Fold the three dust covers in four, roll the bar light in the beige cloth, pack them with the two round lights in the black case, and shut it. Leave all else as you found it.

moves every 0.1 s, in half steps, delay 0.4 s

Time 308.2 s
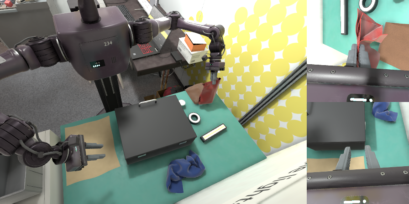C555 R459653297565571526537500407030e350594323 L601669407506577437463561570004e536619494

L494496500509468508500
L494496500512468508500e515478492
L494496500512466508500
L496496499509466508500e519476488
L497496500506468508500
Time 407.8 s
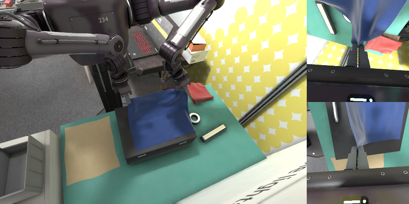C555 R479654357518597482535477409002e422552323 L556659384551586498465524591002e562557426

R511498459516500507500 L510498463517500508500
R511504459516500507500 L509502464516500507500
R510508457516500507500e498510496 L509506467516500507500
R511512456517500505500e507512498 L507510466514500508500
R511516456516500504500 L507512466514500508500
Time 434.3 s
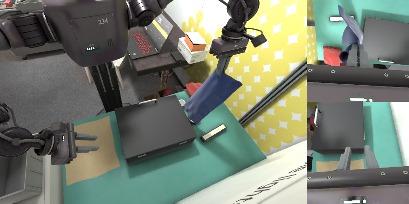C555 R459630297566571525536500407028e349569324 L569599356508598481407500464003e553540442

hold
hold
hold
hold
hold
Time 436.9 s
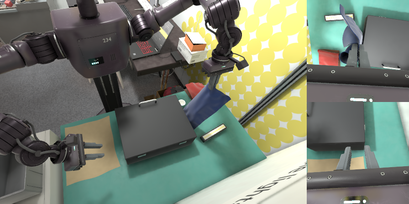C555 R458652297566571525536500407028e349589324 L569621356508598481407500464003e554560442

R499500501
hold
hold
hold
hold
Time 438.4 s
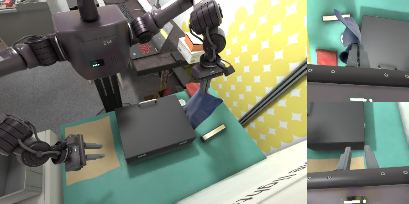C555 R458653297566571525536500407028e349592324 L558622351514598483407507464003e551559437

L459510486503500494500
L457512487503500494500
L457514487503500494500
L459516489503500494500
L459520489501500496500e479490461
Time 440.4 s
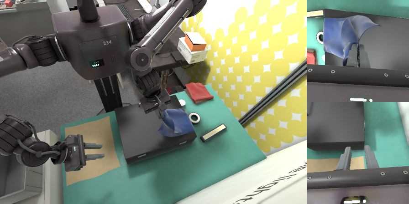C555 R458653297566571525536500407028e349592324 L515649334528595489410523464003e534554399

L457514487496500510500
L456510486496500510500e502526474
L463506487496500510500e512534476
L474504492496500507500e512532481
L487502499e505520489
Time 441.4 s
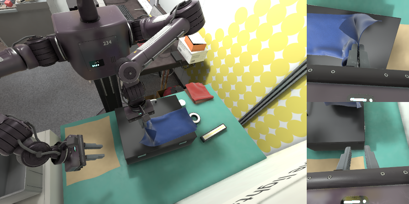C555 R458653297566571525536500407028e349592324 L498657327517597484408511463003e535564388

L503498503
L506498503
hold
hold
hold
hold
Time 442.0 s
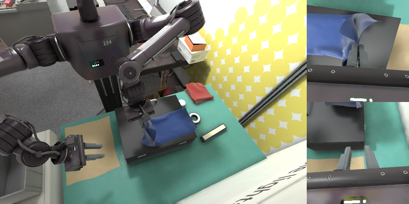C555 R458653297566571525536500407028e349592324 L498657327518597484408511463003e535564389

hold
hold
hold
hold
hold
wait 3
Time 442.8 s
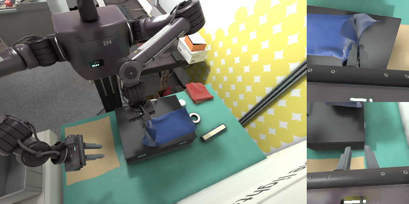C555 R458653297566571525536500407028e349592324 L499657327518597484408511463003e535564389

L509496508500500503500
L519492512497500506500
L530488517496500510500
L539486520496502510500
L542488520496502510500
L542492520496500510500
L542494520498500511500
L543496518496500513500e536514553
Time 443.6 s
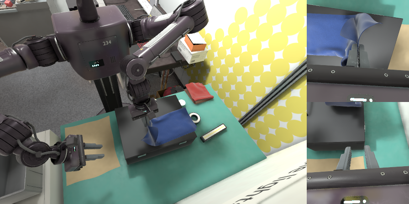C555 R458653297566571525536500407028e349592324 L502655329513598483407506463003e540565394

L543498518495500511500
L545496520496500510500
L545498520496500510500
L543498518496498510500
L542498520496498510500
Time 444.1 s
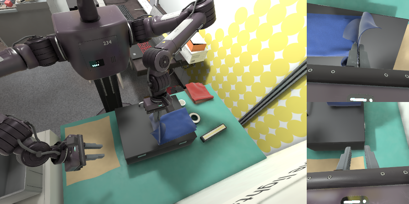C555 R458653297566571525536500407028e349592324 L515653334502598479407494464003e554569412

L542500520496500510500
L543504518496500510500
L542506517496500510500
L542512517496500507500
L542518517496500507500e507520531
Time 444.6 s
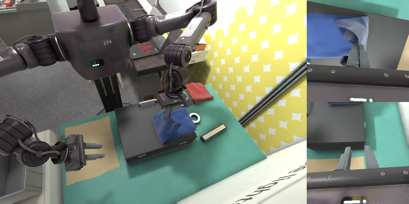C555 R458653297566571525536500407028e349592324 L526653339493597475408484464003e560575424

L539520517496500510500
L537520516496500510500
L536522517497500506500e506534520
L536524514497500506500
L534526513
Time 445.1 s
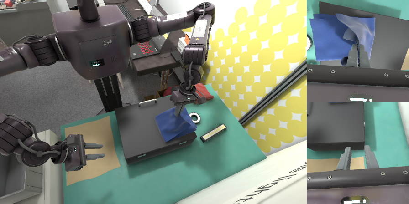C555 R459653297566571525536500407028e349592324 L538656343484595472410475465003e563583436

L532528513499500504500
L524526512
L517518508499500501500
hold
L500500503
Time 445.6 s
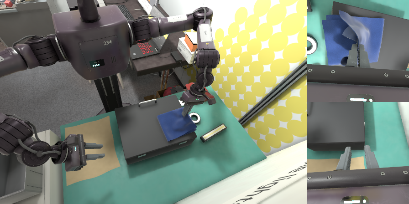C555 R459653297566571525536500407028e349592324 L549663347478593469412468466003e565591443

hold
hold
hold
hold
L496498502
L494498500
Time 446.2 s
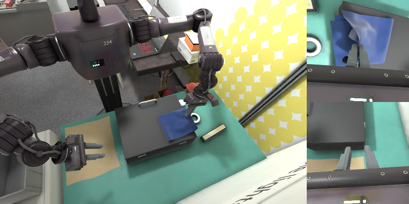C555 R459653297566571525536500407028e349592324 L553667349476592469412466466003e565593445

hold
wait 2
L500498503503500494500
L503500503505500486500
L503500503509500476500
L504500504510500469500
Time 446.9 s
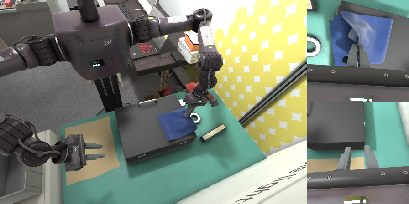C555 R459653297566571525536500407028e349592324 L552667348476592469412466466003e565593444

L504498504513500466500
L504498504513498466500
L507498504513498466500
L507498504512500467500
L504498504510500474500
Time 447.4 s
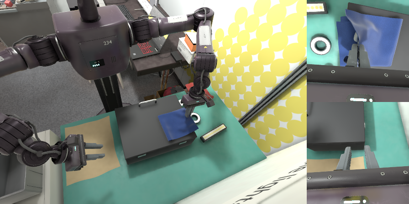C555 R459653297566571525536500407028e349592324 L554668349495597476408487464003e565590440

L503498506508500480500
L502498504
hold
hold
hold
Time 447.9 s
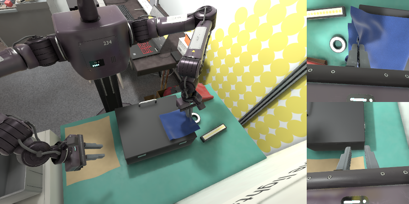C555 R458653297566571525536500407028e349592324 L556667349523596487408517464003e563583427

hold
L501494501499500504500
L503488503497500509500
L506484505495500514500
L510484507492500517500
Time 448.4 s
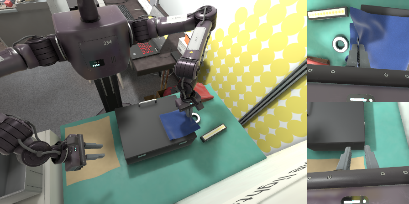C555 R459652297566571525536500407028e349592324 L556667350526596488409520464003e562582425

L514490508492500520500
L516496509492500520500
L519500509492500520500
L520502511492500520500
L519502509494500519500
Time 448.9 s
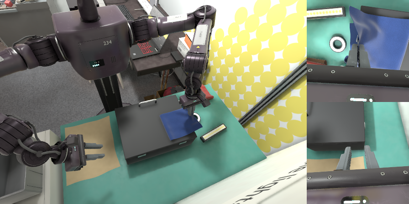C555 R458653297566571525536500407028e349592324 L558664350514598483407507464003e564584431

L514500508492500517500
L510500507491500519500
L504502504491500522500
L499508501491500524500
L497514500490500526500
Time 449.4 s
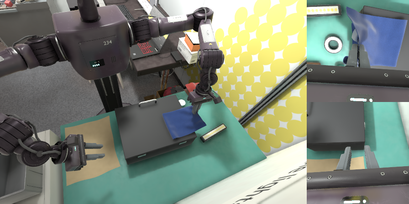C555 R459653297566571525536500407028e349592324 L563665352496597476408487464003e565590442

L497516500490500526500
L496518502491500524500
L496516502492500520500
L496512502493500516500
L496506502
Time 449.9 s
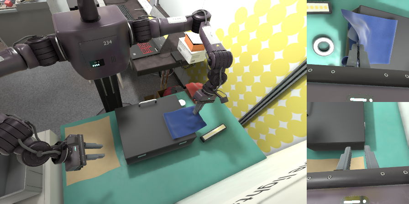C555 R459653297566571525536500407028e349592324 L564668353474591468413464466003e565595448

hold
hold
hold
hold
hold
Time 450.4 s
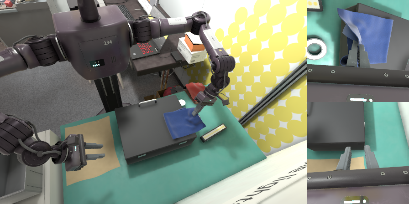C555 R459653297566571525536500407028e349592324 L564671353462585463419450469003e565598449

L494502500497500506500
L493506499495500511500
L490508499492498520500
L490510499490498526500
L489512498490500526500
L489512498490500526500
L487510496488500527500
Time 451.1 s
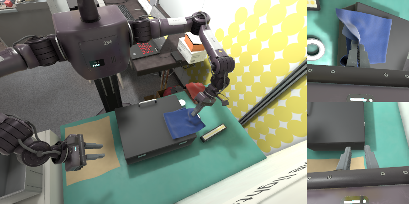C555 R459653297566571525536500407028e349592324 L563672352458582462421446470003e565599449

L486508498488500527500
L487508499490500526500
L489508498490500526500
L489508498490498526500
L490508499490498526500
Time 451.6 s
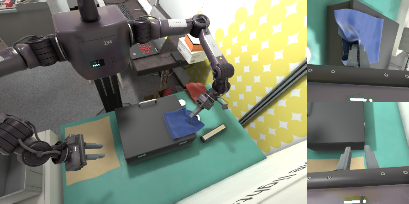C555 R459653297566571525536500407028e349592324 L560676351440565454438426476003e565602448

L492506500491500522500
L494502500493500516500
L494500500
hold
hold
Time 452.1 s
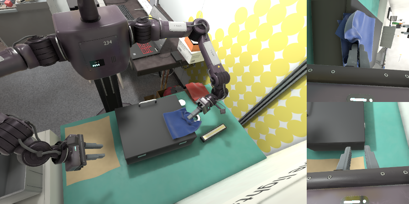C555 R459653297566571525536500407028e349592324 L557678350426543449459410483003e566607446

L499498501
hold
hold
R507500507497494500500
R519502515492488500500
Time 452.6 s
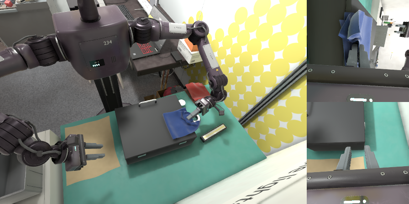C555 R459653297566571525536500407028e349592324 L557679350423537447465407486003e566609446

R532504524484484499500
R539504531482480499500
R544504533482478499500
R544506533480478498500e540480483
R542506531480478498500e543484483
R541504530480478498503e545484484
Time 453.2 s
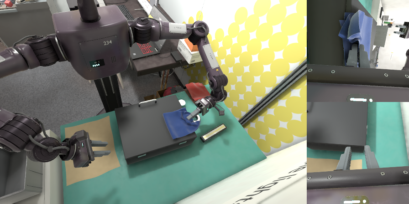C555 R464653301563573526545492411028e352591322 L557679350423537447465407486003e566609446

R541506530480476498500e548486484
R542506528479476499500
R542508528480478501500
R541506530480478498500
R541506530480478498500
